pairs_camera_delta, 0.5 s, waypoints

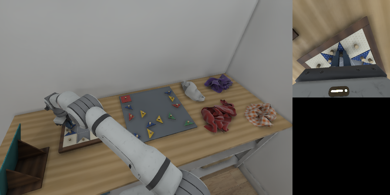R -485 179 888, 0 73 69, 15 -68 72, 11. Base. Camera 1577, 0 -73 -68

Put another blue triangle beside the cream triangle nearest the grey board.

position x=+0 y=-2 z=-1 grip=+11
